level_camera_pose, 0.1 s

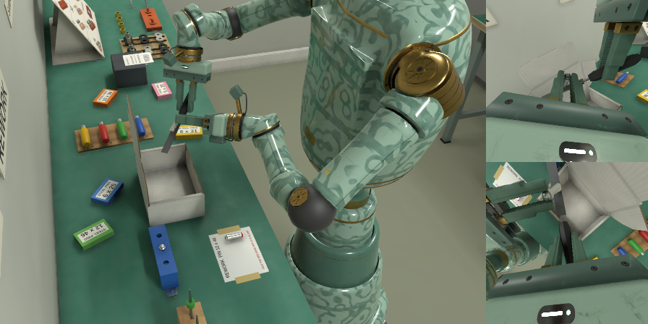R -127 739 1069, -8 95 -31, -97 0 25, 18. L -128 724 993, -97 5 25, 24 52 82, 13. Base. Camera 984, 2 65 76, 100 -3 0
R468685517492595469403500525018 L468681498403505525524552582013 B500500500

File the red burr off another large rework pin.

R468685517492595469403500525000 L468681498403505525524553582000
